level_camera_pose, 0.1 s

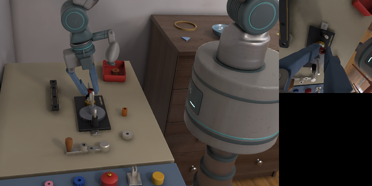R -90 585 949, 23 97 5, 94 -24 23, 18. Base. Camera 652, 5 52 85, 100 -10 0
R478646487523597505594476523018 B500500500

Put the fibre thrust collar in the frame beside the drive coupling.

R478648487525597506594475523013
